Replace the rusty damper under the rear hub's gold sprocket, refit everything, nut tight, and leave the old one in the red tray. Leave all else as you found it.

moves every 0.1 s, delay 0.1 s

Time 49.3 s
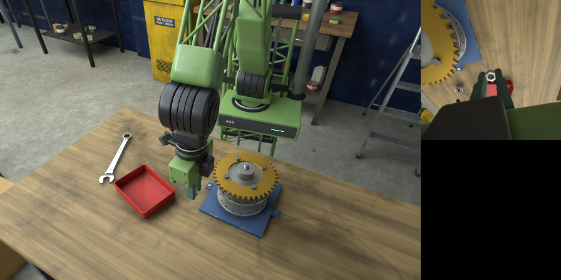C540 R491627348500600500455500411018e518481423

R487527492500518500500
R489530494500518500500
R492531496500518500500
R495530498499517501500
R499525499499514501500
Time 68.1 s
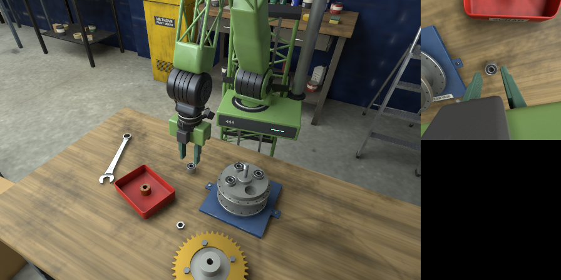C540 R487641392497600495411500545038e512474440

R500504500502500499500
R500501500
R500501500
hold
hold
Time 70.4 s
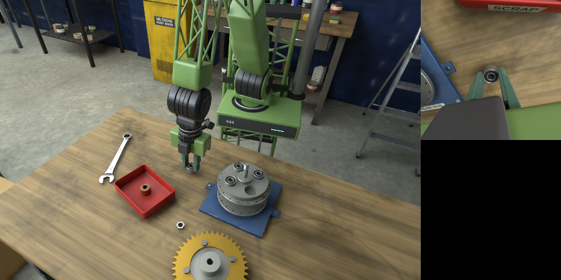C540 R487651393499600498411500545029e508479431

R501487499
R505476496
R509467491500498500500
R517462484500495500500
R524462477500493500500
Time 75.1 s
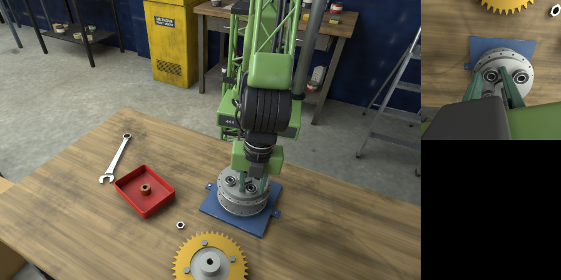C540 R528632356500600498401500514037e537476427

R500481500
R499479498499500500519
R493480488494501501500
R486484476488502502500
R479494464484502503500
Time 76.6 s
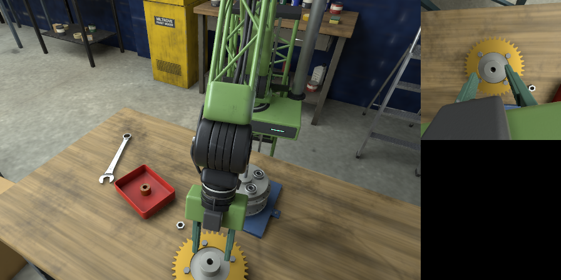C540 R503633314493595470403500523056e525488410

R499505499
R500502500501500500500
hold
hold
hold
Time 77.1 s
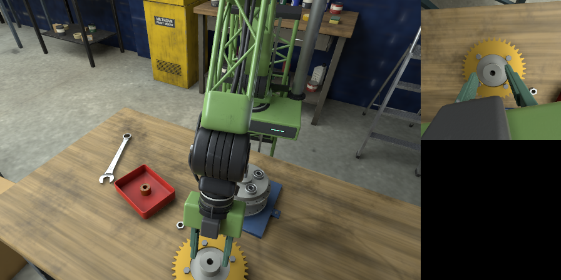C540 R503635313493595470403500523056e525489408

R500508501
R500515501
R500519500
R501517501
R501514500
R500510500
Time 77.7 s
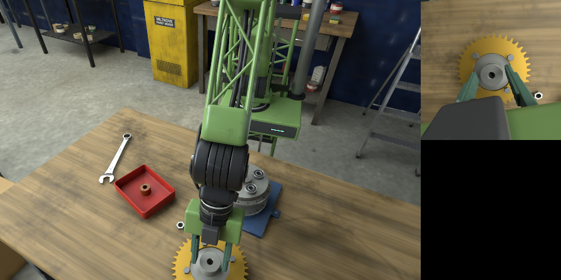C540 R503643314493595471403500523056e524493403

R500506500
R500503500
hold
hold
R500500500500499500460
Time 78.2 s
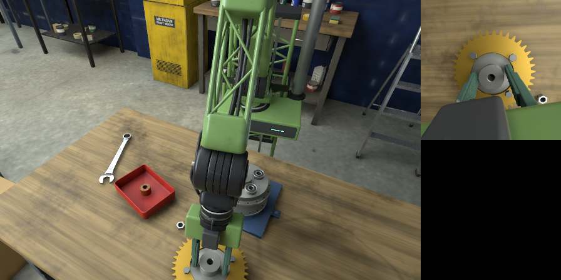C540 R503646314493595470403500523056e523494402

R500500500500499500460
R500500500500500500460
R500500500500500500460
R500500500500500500490
R500500500500500500490
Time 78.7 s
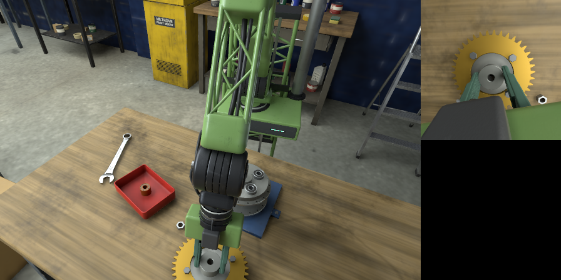C540 R503646314493595470403500522045e523494402

R500500500500500500490
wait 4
R500493500
R500485501
R501472504
R504461509
R508458518
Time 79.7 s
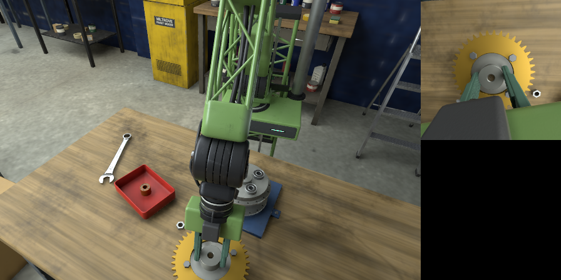C540 R503638315493595471403500522045e524491406

R512459526
R515463532500499500500
R517466536
R517469538500499500500
R518471539500498500500
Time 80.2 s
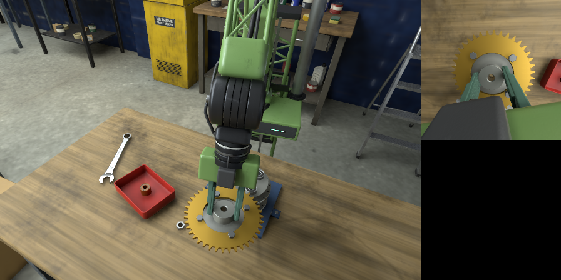C540 R510618331493595470402500521045e531477427

R519473540
R519474541500499500500
R519476541500498500500
R518480540
R516490535500499500500
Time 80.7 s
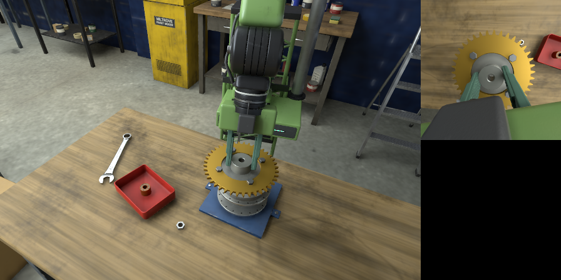C540 R520604354494595470402500518045e538465453

R513498528500499500500
R508505517
R503508507
R501507502501499500500
R500502501
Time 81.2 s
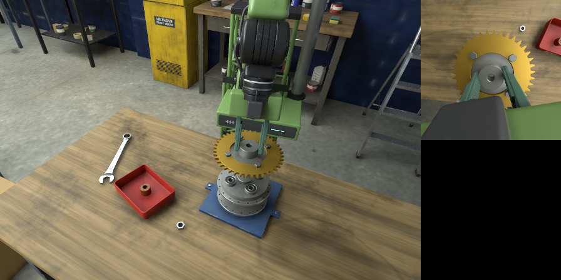C540 R525606364495595470402500517045e541462463

hold
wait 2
R500498500
R500499500
R500503500
R501507500
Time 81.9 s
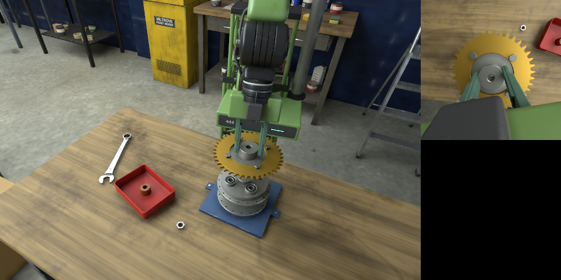C540 R525607364495595470401500517045e540463462

R501509500
R500510501
R500511501500500499500
R500513501
R500513500
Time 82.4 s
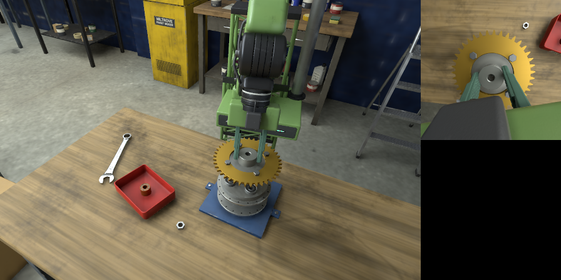C540 R525613364495595470401500517045e540464457

R500513500
R500513501
R500514501
R500512501
R500509501
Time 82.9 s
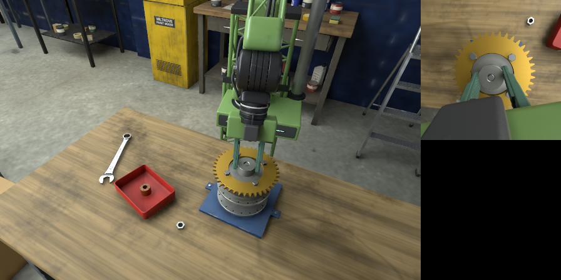C540 R525621364495595470401501517044e538467449

R500506501
R500503501
hold
hold
R500502500501500500512
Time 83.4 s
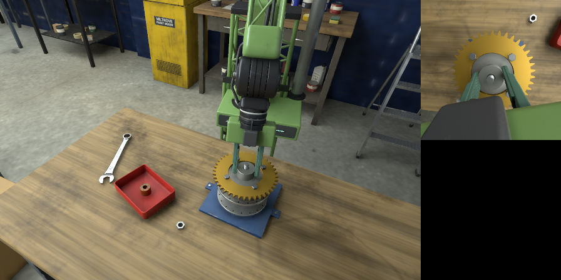C540 R525624364495595470401501517044e538468446

hold
hold
R500500501500500500500
hold
hold
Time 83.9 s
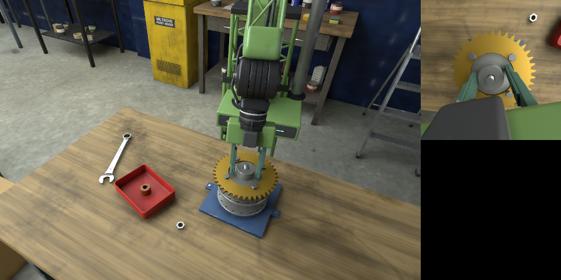C540 R525625364495595470401500517056e538468446

hold
R500494500
R500487500
R500481500
R499477498500499500472
R490474494499495503500
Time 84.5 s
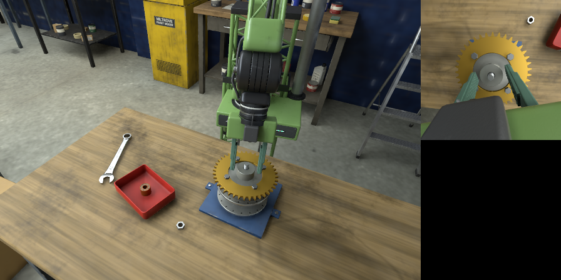C540 R525620364495595470401500517056e538466450

R479475489498491505500
R466485482499489506500
R457498476500488507500
R453508474501487506500
R454512476503487506500
